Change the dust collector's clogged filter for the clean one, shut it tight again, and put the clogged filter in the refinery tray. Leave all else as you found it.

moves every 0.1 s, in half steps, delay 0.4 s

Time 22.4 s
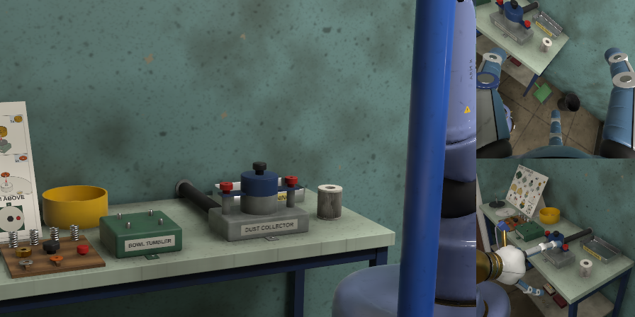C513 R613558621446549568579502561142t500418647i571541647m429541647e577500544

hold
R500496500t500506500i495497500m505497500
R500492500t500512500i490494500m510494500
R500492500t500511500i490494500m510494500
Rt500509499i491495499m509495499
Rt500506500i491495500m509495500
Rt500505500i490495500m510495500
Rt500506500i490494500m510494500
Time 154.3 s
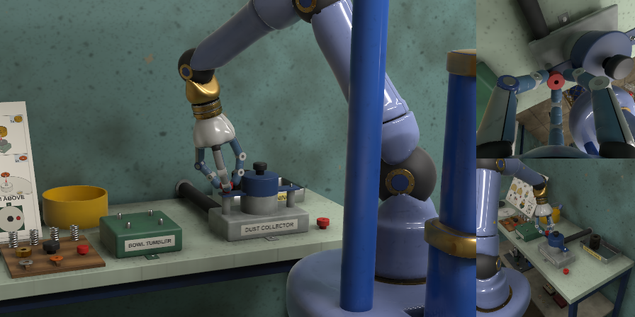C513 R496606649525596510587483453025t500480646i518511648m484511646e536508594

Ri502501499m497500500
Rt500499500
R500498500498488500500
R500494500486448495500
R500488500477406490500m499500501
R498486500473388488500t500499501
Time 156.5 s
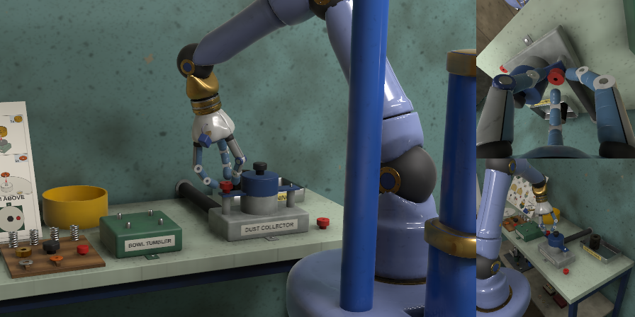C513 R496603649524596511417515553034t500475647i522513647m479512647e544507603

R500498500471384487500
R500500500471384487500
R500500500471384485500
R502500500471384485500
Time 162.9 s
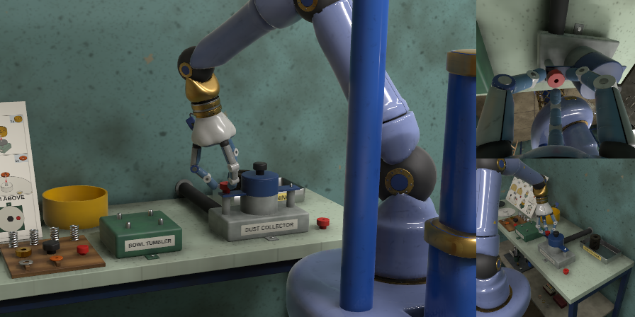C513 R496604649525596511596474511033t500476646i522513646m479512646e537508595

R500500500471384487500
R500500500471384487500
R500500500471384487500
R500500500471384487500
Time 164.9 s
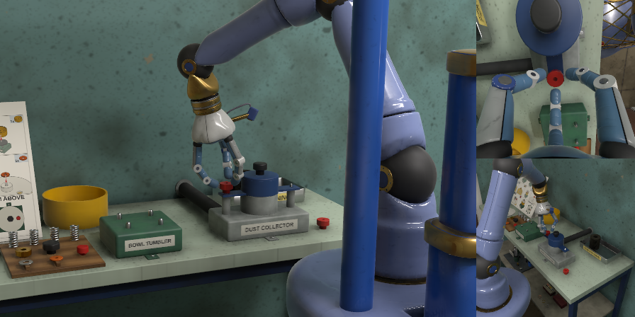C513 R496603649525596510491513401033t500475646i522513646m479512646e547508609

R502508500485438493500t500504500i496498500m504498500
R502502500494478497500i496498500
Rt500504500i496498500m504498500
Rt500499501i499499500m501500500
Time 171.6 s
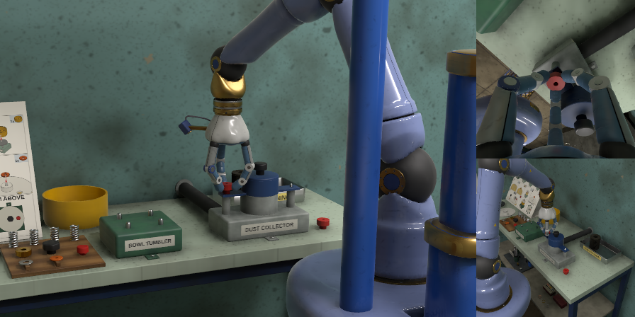C513 R497607649500600500567500574020t500482646i516509646m484509645e547505597

R500498500500572500500i478496489m514485490
R502498500500556500500t500516492i474496487m515482488
R502498500500532500500t500518490i471495484m517479486
Rt500520489i468495482m519477484
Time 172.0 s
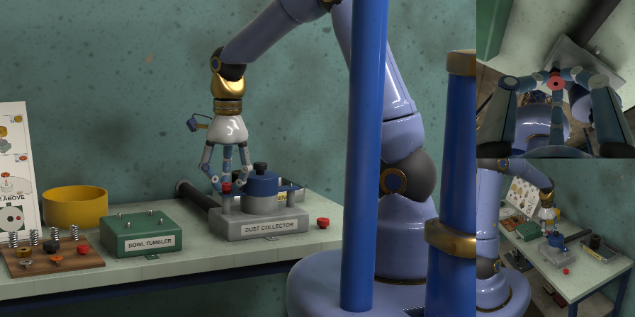C513 R497607649500600500593500537020t500482646i518505646m487512645e546505596

Ri468496482m519477483
Ri468497482m519476483
Rt500514493i476497488m515483489
Rt500504498i493499497m504495497
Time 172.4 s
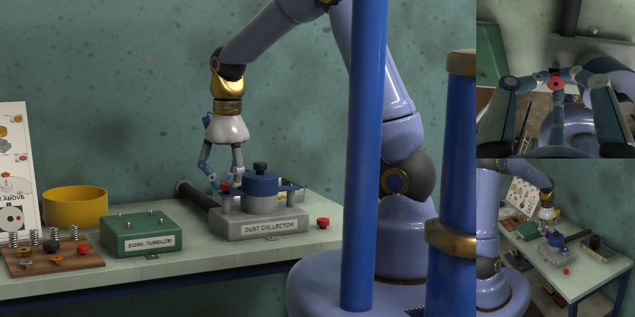C513 R497607649500600500600500497020t500483645i518504645m487513645e545505596

Rt500499500i501500500m500501500
Rt500499500i501501500m499501500
Rt500499500i501502500m498501500
Rt500498500i501502500m498500500
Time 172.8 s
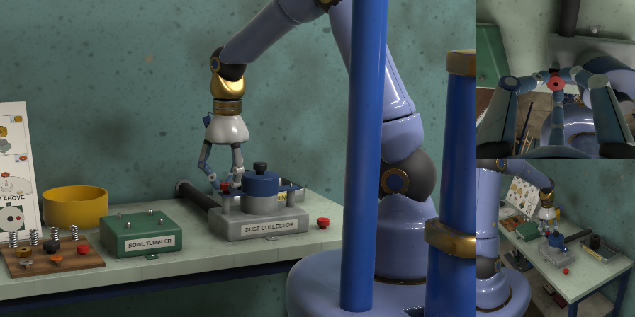C513 R497607649500600500600500497020t500483645i518504645m487513645e545505596

Ri501502500m498501500
Rm499500500
Ri501501500m499500500
Rt500498500i500504500m497499500
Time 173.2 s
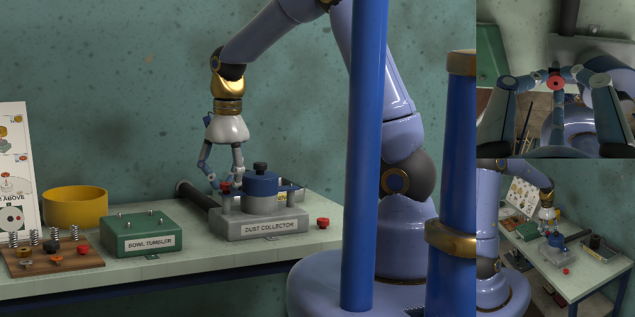C513 R497606649500600500600500497026t500480646i521505646m485515645e546505596

R500496500t500496500i502506500m494499501
R500480500t500496500m494499501
R502460500t500497501i502504501
R506442501502492502500
R512430501504478502500m498500501
R532426505512444503500
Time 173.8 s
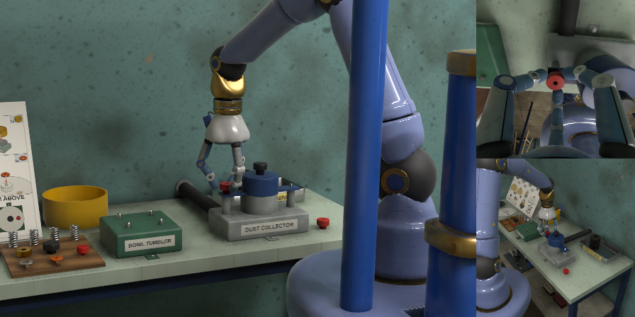C513 R497606649500600500600500497031t500476646i522509646m482514645e546505595

R549434508520410504500m499500500
R559456511524394502500
R561478513524390498500
R561496513523388492500
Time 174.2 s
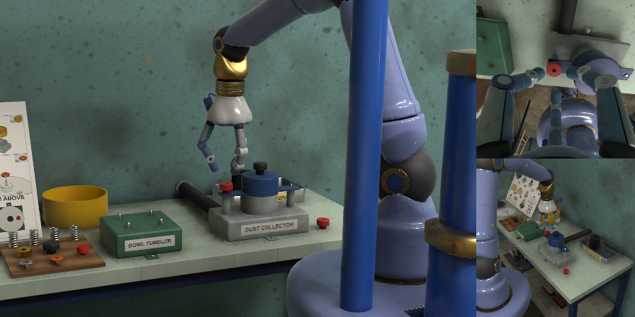C513 R498595649499600502600501504037t500473647i524513647m477513646e552502593

R563506514521388486500
R563514514520388482500
R561520513518386479500
R561526513516386477500
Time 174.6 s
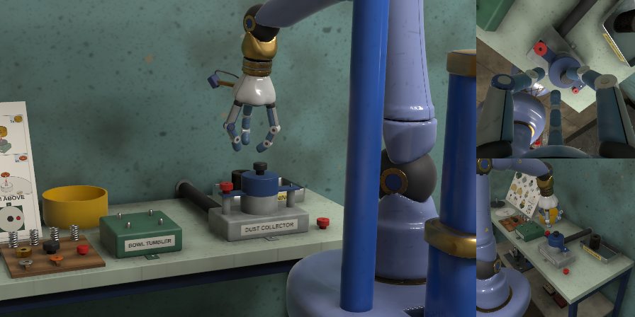C513 R509585652490599514572497570038t500473647i524513647m477513646e568499585

R561532515512386475500
R561540515506386474500
R559546515502386474500
R557554515500386474500
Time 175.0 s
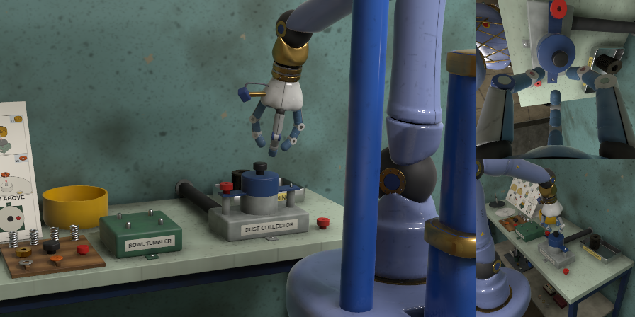C513 R523587655487597519495480598038t500473647i524513647m477513646e576499581

R557564515496390476500
R553578515490396479500
R545584514487410483500e416516563
R529572511491442489500e431518552
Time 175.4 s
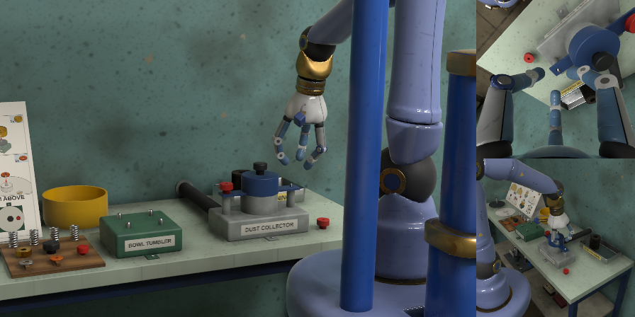C513 R536596657490598514421483559038t500473647i524513647m477513646e576499583

R514552503497472494500
R506528501500490498500
hold
hold
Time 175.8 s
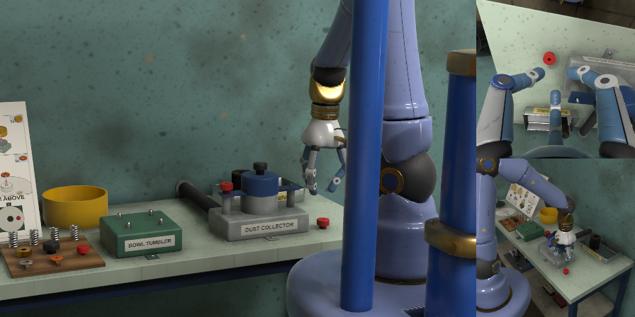C513 R547612660498600502401498488038t500473647i524513647m477513646e561501594

R500500500i499500500
R500514500m501500500
R502528502
R502534502
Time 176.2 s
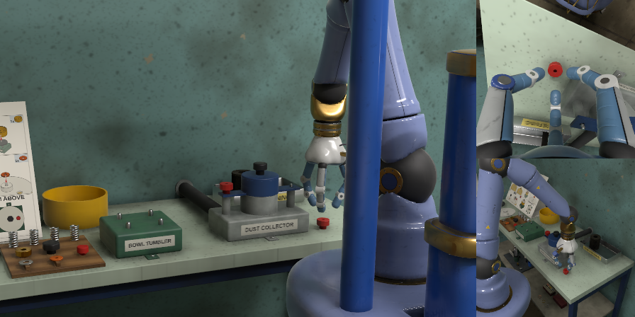C513 R549619661500600500403500476038t500473647i524513647m477513646e556503599

R502532500t500501500
R500528500
R500522500
R500512500
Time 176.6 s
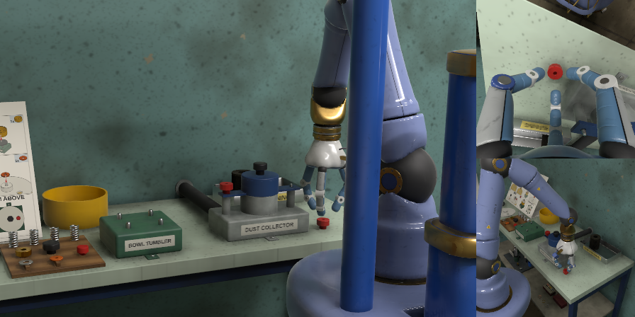C513 R549622661500600500403500476037t500473647i523513647m477513646e554504601

R500504500
hold
Rt500503500i497498500m502499500
Rt500506500i496497500m504498500
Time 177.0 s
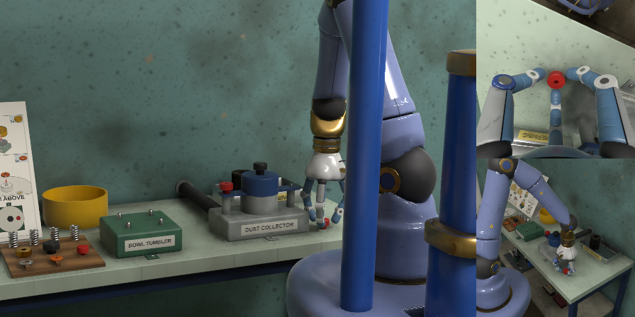C513 R550628661500600500403500476036t500474647i523513647m477513646e551506605

Ri495497500m504498500
R500500500t500505500i495497500m504497500
Rm504497500
Rt500503499i497498499m503498499
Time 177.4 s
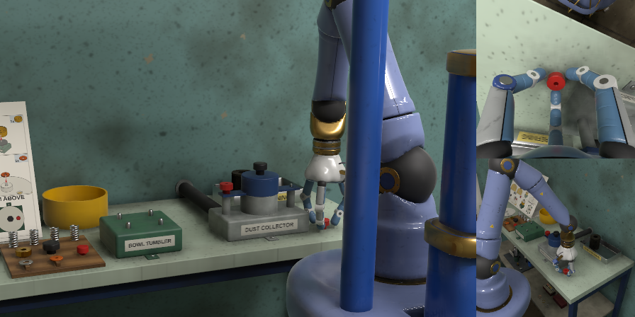C513 R550629661500600500403500476033t500476647i521512647m478513646e551506605

Rt500506497i492496496m507496497
Rt500509496i489494494m510494495
Rm510494495
Rt500509496i490493494m511494494
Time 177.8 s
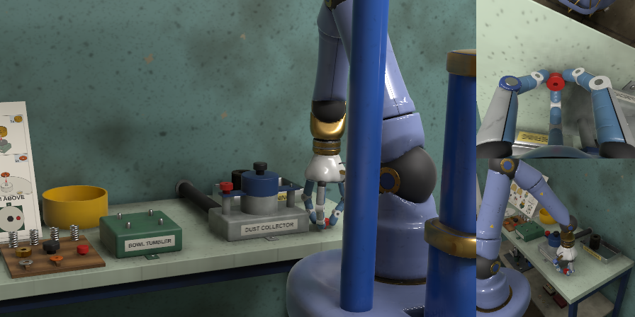C513 R550629661500600500403500476024t500481647i518510647m482511647e551506605

hold
Ri489493495
hold
R500496500t500510495i488493494m511493494
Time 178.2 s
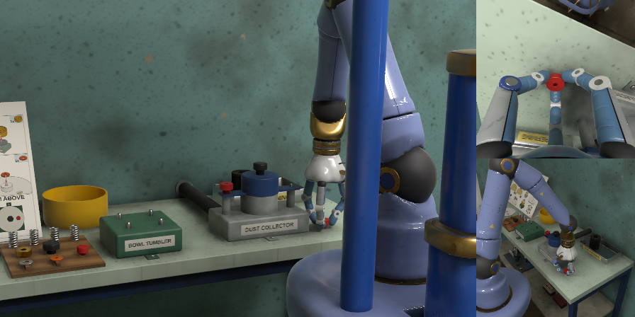C513 R550629661500600500403500476022t500482646i516510646m483510646e551506605

R500482500
R500462500
R500436498m512493494
R498416500500496500500
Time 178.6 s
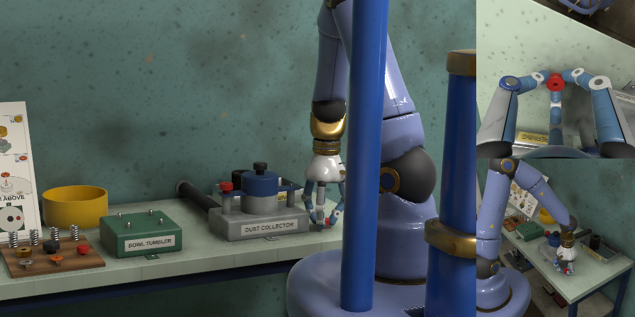C513 R550629661500600500403500476022t500482646i517509646m483510646e551506605

R482408502500482500500
R463410507500464498500
R441426509498440498500
R427448512498426500500
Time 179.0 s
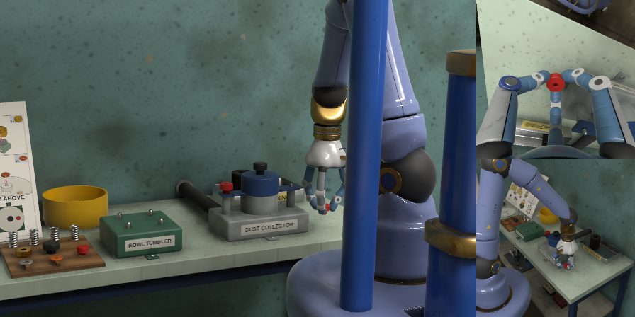C513 R549619661500600500403500476022t500482646i516509646m483510646e555503600

R433472510500434500500
R451488508500452500500
R476496504500474500500
hold
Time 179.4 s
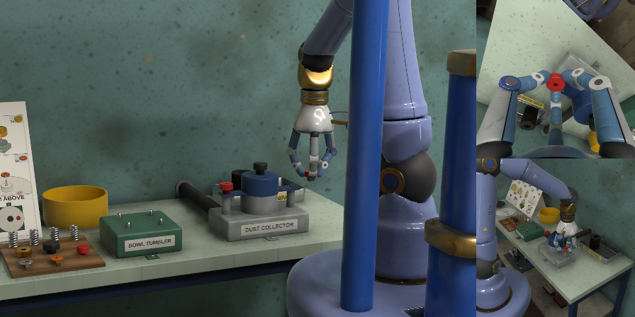C513 R540601662500600500416500446022t500482646i516509646m483510646e562500593

hold
hold
R502516500
R502534500
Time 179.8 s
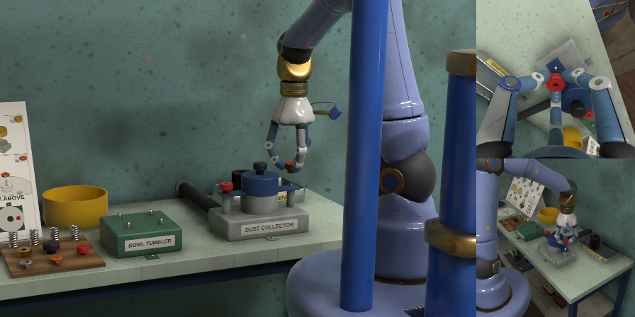C513 R532599664501600500436501423022t500482646i516509646m483510646e558501595

R502536500e479506510
R500528500500504500500
R498516498500526502500
R500506498500550502500
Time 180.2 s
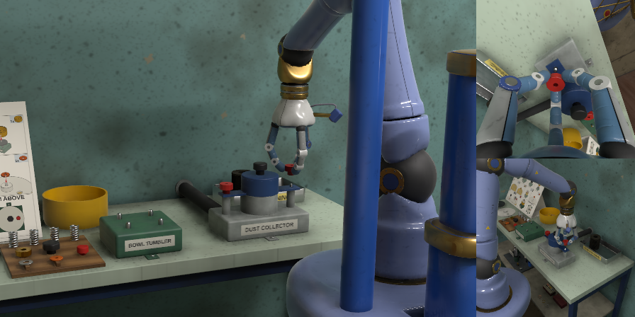C513 R532601664500600500436500423022t500482646i516509646m483510646e558501595

R500502498500562500500
R502502500498564500500
R502502502498564500500
R500502502500564500500
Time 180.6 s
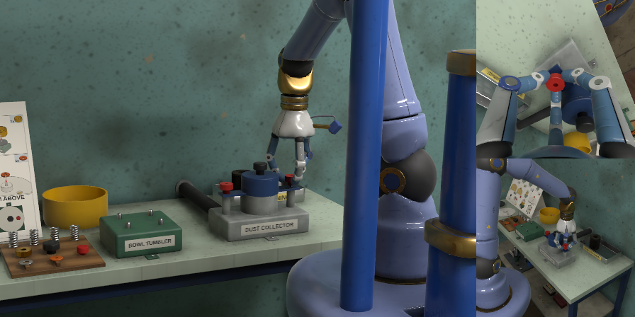C513 R532606664500600500426500432021t500482646i516509646m483510645e555502597

R500502502500564500500
R500502500500560500500t500509496m510491494e486502495
R500498500500538500500
R500492500500514500500
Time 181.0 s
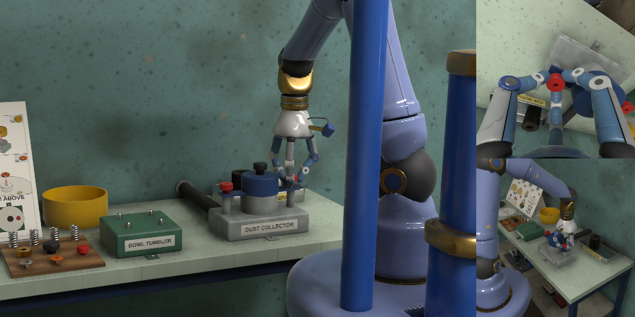C513 R532606664500600500404500473021t500482646i517509646m484511645e554502596

hold
R502494500
hold
hold
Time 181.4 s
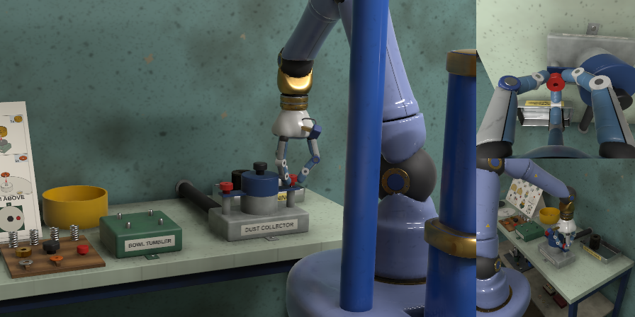C513 R532606664500600500400500506022t500482646i517509646m484510645e552503595

Rt500505498i493497497m505496497
Rt500499500i499500500m501500500
Ri501500500m499500500
Rt500498500i501500500m499500500
Rt500498499i501500499m498500499
Rt500497500i502501499m498501499
Rm498501500
hold
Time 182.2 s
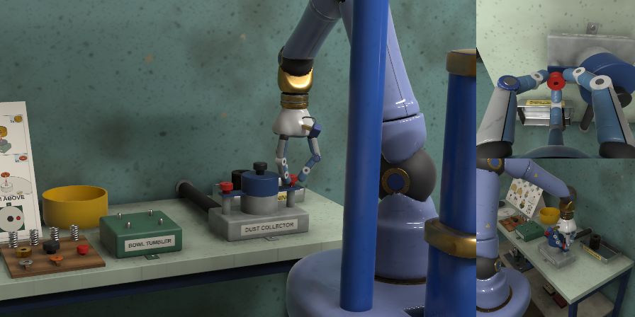C513 R532605664500600500400500507025t500481646i519510647m482512646e552502595

R500498500497480508500t500498500i501501500
R502494500494444522500m499500501
R506490503495418532500t500498501
R508488503499410538500
R506490503505410533500m499500500
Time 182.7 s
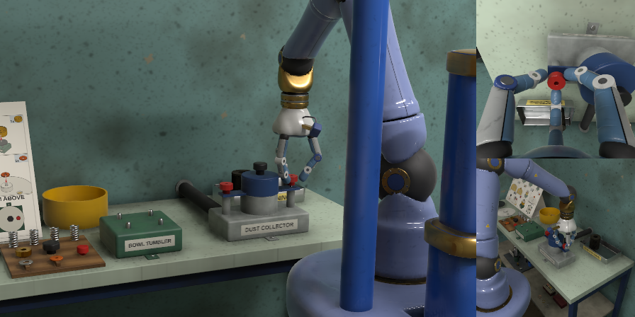C513 R532605664500600500400500507030t500478646i521511646m480513646e553502595

R502496502514410521500i500501501
R500500500521410514500
R500504500523412510500
R500506500519426508500
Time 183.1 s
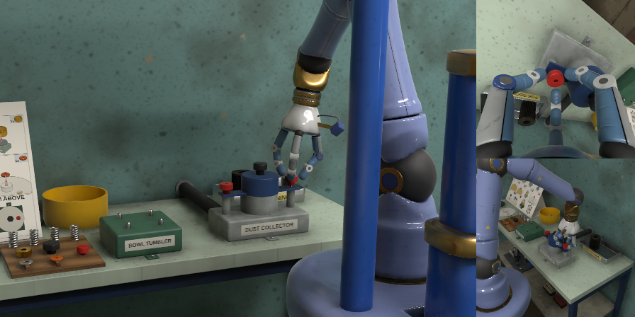C513 R532603664481598492412480457033t500475647i521512646m479513647e557502598

R500506500514452505500
R500506500508470503500
R500506498506476503500e523500508
R500506500506476503500e545498514
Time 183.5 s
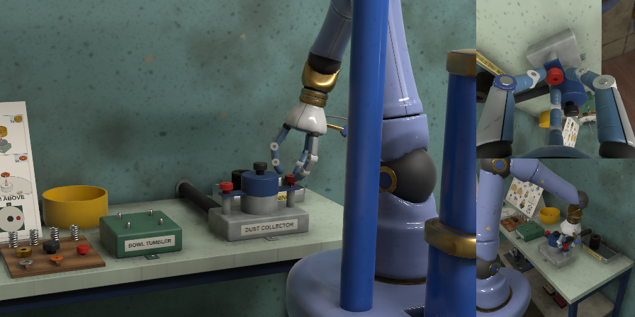C513 R532603664475596489461480410034t500475647i522513647m478513646e559502600

R502504500508476503500e555498515
R500504500506476501500e555500517
R498502500506480501500t500505500i496497500m503498501e549504516
R498500500504488502500t500506500i495497500
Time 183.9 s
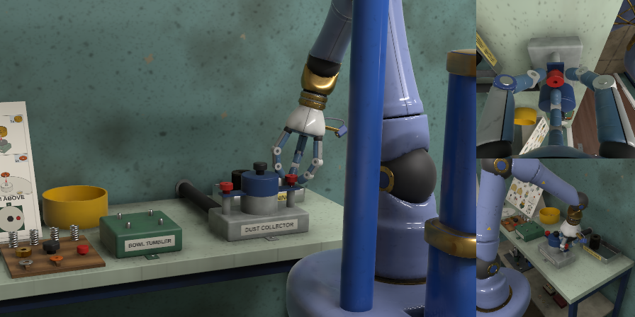C513 R532605664475596489489486402034t500475647i522513647m479512646e561502602

Rt500506500i495497500m504498500
Rt500503499i497498499m503498499
Rt500505498i494496497m506496497
Rt500508496i490494494m510494495
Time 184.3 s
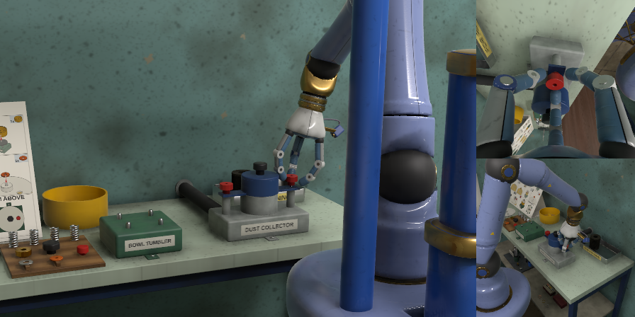C513 R532605664476597489506490401032t500476647i521512647m479512647e572503605

R500500500496514500500t500509495i489494494m511494494
R500498500486558495500t500507496i492496496m507496496
R500498500475598490500t500506498i493497497m506496497
R500498500471614489500t500506498m506494497
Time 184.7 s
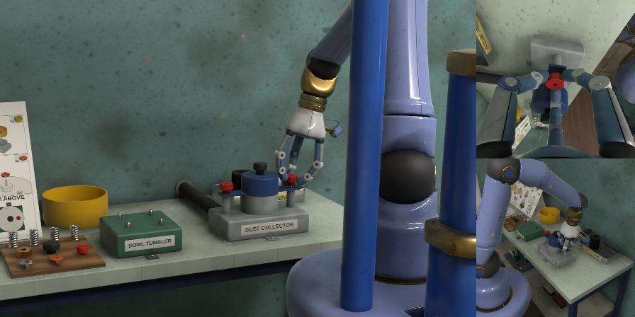C513 R532605664476596490508491401024t500480647i517510647m482510647e573503605

R500498500471616489500t500507497i490496495m507493496
R500498500469616487500t500508497i489495495m508492496
R500500500469616487500m508492495
R500500500469616489500
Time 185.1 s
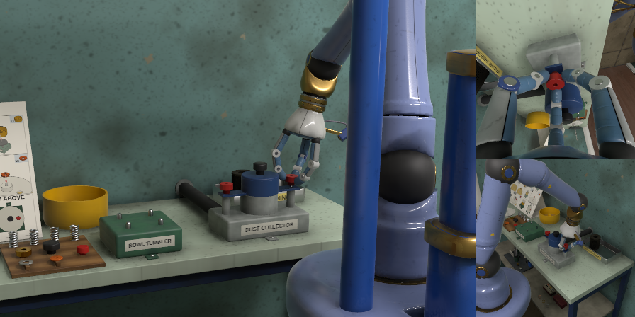C513 R532606664475596490459480411023t500481646i517509646m483511646e572503605

R500500500471616489500t500507497i488495494
R500500502469616489500
R500500502469616489500
R500500500469616489500m506492497
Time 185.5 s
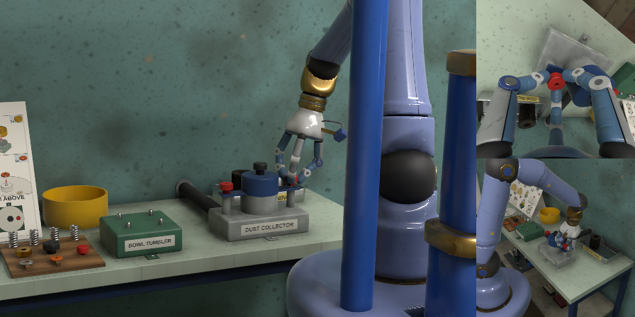C513 R532605664476596490406474479022t500482646i517509647m484511646e571502604

R502498500471616487500
R502498500469616487500
R502500500469616489500i487497494m505493498
R502500500469616489500
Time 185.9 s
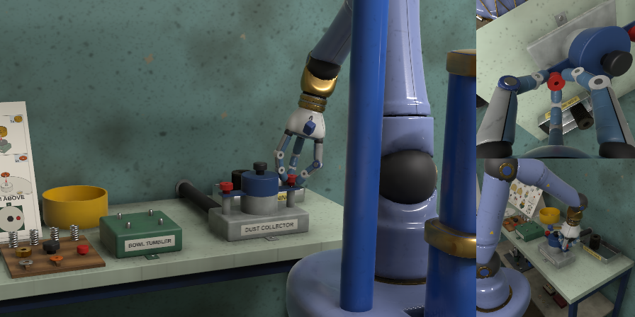C513 R532606664475596490423487562022t500481646i518508647m485510644e569502604

R502500500471616489500
R502500500471618489500
R502500498469618489500
R500500498469616489500t500510495i488498495m505495498
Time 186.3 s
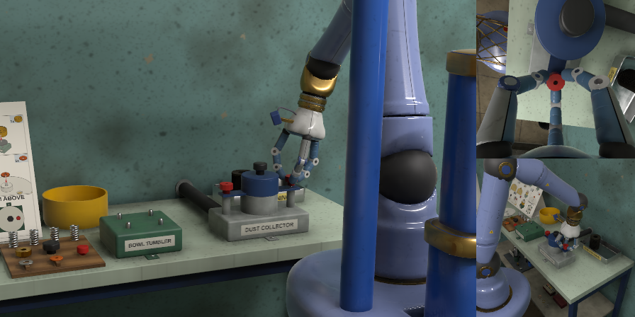C513 R532606664476596490497510599022t500481646i518508646m484509644e568502604

R500500498469616489500
R502500498469616489500
R502500498469616489500
R500500496469616489500i491498497m508494497
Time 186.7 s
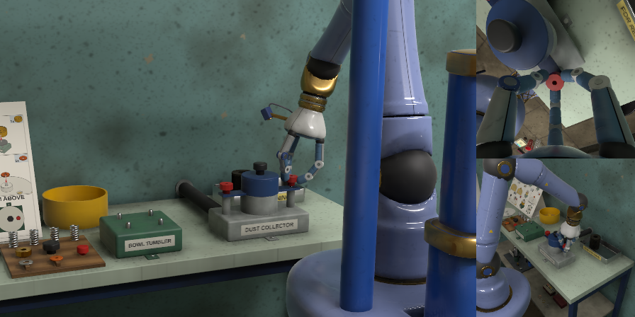C513 R532605664475596490574525562022t500480647i516508645m483509645e566502603

R500500496469616489500
R500500496469616487500
R498502496471604489500t500509496i493498498m510493495
R498502496480572494500
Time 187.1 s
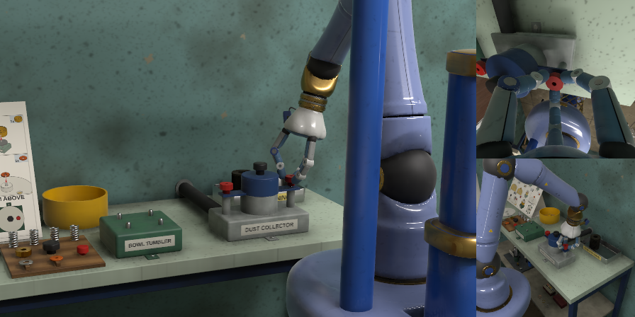C513 R532605665475596490595522478022t500481646i514508644m481509646e565502603

R498502498488542497500
R498502498492528497500
R498502498492526497500
R498502498492526497500
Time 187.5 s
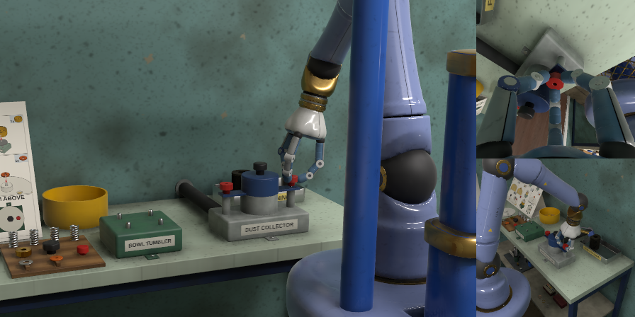C513 R532605664475596490551504414021t500482646i515509644m481509647e564502602

R498502498492526497500m511493494
R498502498492526499500
R498504498490526499500e472504498
R496502498492518499500e460504495
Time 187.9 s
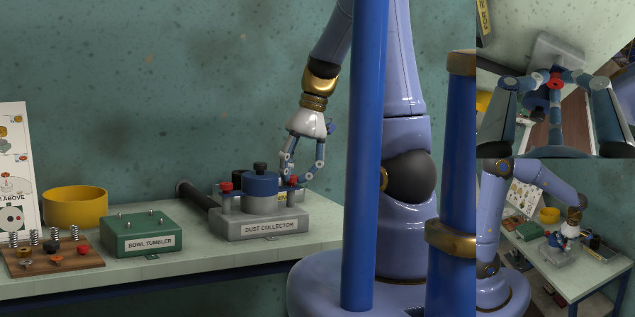C513 R532605664476597490530498405021t500482645i515509645m481509647e563502602

Rt500507498
R498502498500502500500
R498502498
Rm511491493
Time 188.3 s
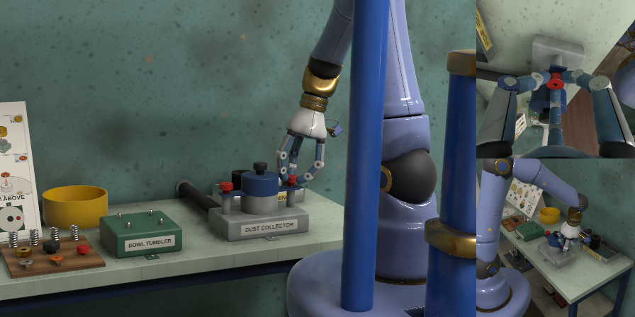C513 R532606664475596490511492401021t500482645i515509645m481510647e561503602

Rt500506498m511492494
Rt500503499i496499499m505496497
Rt500499500i500500501m499500500
Ri501501500m499501500
Rt500498500i501501500m499501500
Rt500498500i502501500m498501500
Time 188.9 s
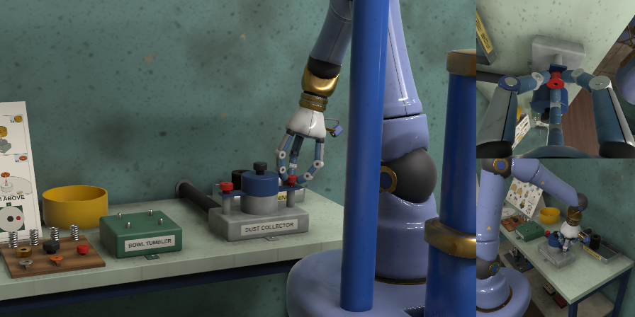C513 R532605664476596490508492401023t500481646i516509646m481510647e558503601

Rt500497500i502502500m497502500
hold
Rm498501500
hold
Rm497501501
R500496500508470503500
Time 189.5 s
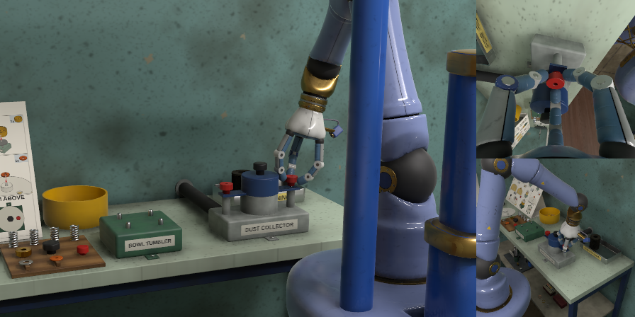C513 R532606664475596490509492401029t500478646i519510646m479512647e558503601

R500492500519424508500
R502488500527394510500
R502486500531384513500t500499500i501500500m501500499
R502490500531384513500t500498500i502501500
R500496500529384511500i502501501
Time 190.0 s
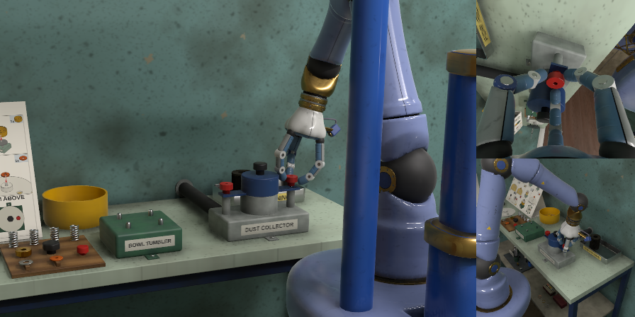C513 R532605664475596490525496403031t500477646i519511646m477512647e559503601

R500500500529384511500
R500500500529384513500
R500500500531384513500
R500500500531384513500
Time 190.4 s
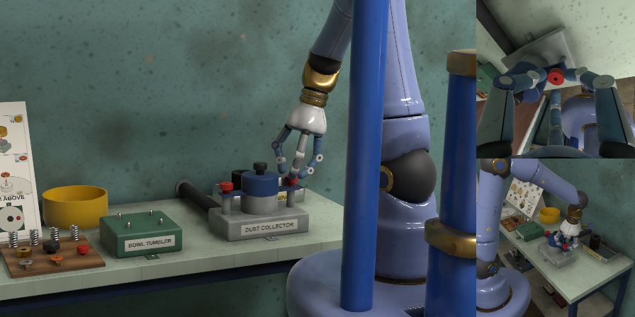C513 R532603664475596490588518456033t500476646i521512646m478513647e561502601

R500500500529384513500
R500500500529384513500
R500500500531384513500
R500498500531384513500
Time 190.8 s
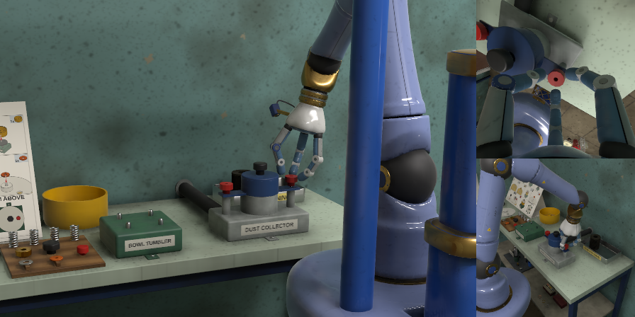C513 R532603664476596490587526543034t500475646i522512647m478512646e562502601

R502498500529384511500
R500500500529384511500
R500500500529384513500
R500500500531384513500
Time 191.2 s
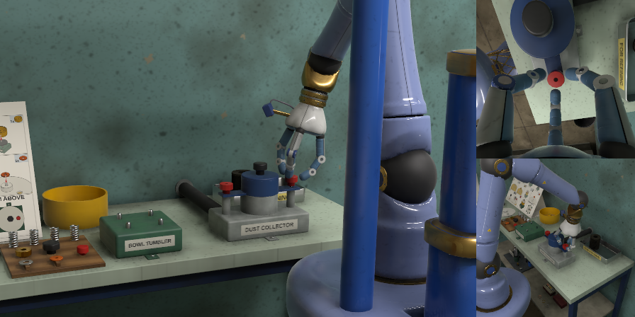C513 R532603664475596490520515597034t500475646i522512647m478512646e564502601

R500500500531384513500
R500500500529384511500
R500500500529384511500
R500500500531384511500
